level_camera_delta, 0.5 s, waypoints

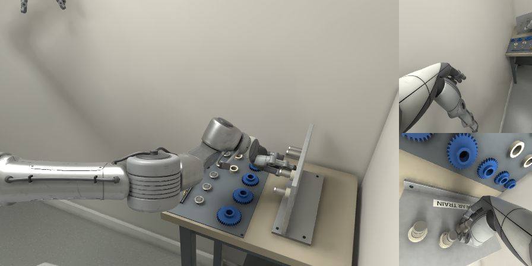R 261 640 717, 91 0 -41, 23 82 52, 21, tips 15 32 134, 26 70 136, 7 68 135, -11 47 60. L -526 307 1158, 0 100 0, -87 0 -50, 104, tips 9 10 133, 25 -112 135, 6 -113 135, -11 -113 131. Base. Camera 758, 0 58 81, 100 0 0

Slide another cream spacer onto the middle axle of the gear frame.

R503500498500500500501t500499500i500501500m500501500r500499500 L500500500500500500500t500500500 B500500500
